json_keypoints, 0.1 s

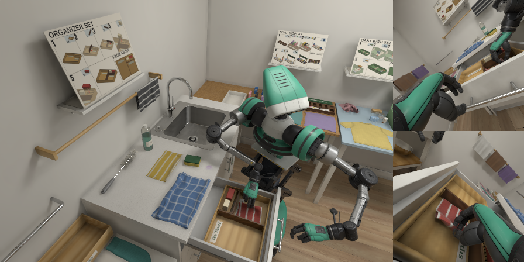R 376 139 42, 16 6 -99, 86 48 17, 0, tips 17 41 123, 24 57 125, 6 56 125, -10 43 56, -22 42 51. L 400 424 132, 34 -36 -87, -61 62 -50, 25, tips 15 -27 124, 24 -67 125, 6 -67 125, -10 -40 66, -21 -39 60. Base. Camera 1133 580 1164, -50 -63 -59, -79 62 1
{"right": {"points": [357.4, 131.7, 160.1, 367.7, 133.8, 40.2, 385.3, 143.5, 43.6], "thumb": [16.5, 41.1, 123.2], "index": [24.0, 56.5, 125.1], "middle": [6.2, 56.4, 124.7], "ring": [-9.9, 42.6, 56.0], "little": [-22.1, 41.6, 50.7]}, "left": {"points": [358.4, 467.5, 236.4, 385.9, 438.3, 121.1, 413.5, 410.2, 143.7], "thumb": [15.2, -26.6, 123.9], "index": [24.0, -66.6, 125.3], "middle": [6.0, -67.3, 125.2], "ring": [-9.7, -40.1, 66.0], "little": [-21.2, -38.9, 59.6]}, "base": [0.0, 0.0, 0.000]}

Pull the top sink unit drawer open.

{"right": {"points": [354.2, 130.3, 156.6, 359.1, 129.0, 36.3, 376.5, 138.6, 38.5], "thumb": [16.5, 54.2, 118.1], "index": [22.2, 49.7, 122.8], "middle": [5.7, 49.5, 121.4], "ring": [-10.0, 42.0, 56.4], "little": [-21.5, 41.7, 51.4]}, "left": {"points": [358.3, 467.6, 236.2, 385.8, 438.4, 120.9, 413.4, 410.3, 143.5], "thumb": [15.3, -26.4, 124.0], "index": [24.0, -67.0, 125.0], "middle": [6.0, -67.2, 125.3], "ring": [-9.7, -40.2, 66.4], "little": [-20.7, -39.0, 59.1]}}
